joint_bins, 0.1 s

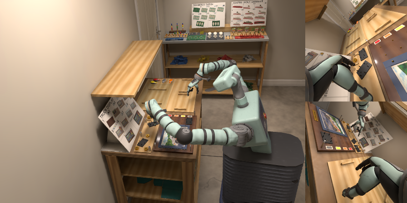R joints 104 100 -53 127 126 -79 46, 482 -220 109, 0 0 -100, 82 58 0, 42, tips 13 2 105, 12 76 106, 5 37 62. L joints 113 57 -68 70 132 -81 2, 681 116 80, 0 0 -100, -50 86 0, 60, tips 13 10 103, 13 -89 104, 5 -36 62. Torso joints 87. Base. Camera 154 1396 1085, 32 -79 -53, -94 -32 -10

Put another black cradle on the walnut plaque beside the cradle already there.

128 127 128 128 128 127 129 132 128 128 128 128 128 128 128 128 128 128 128 128 128 128 128 127 190 128 128 128 128 128 128 128 128 128 128 132 105 131
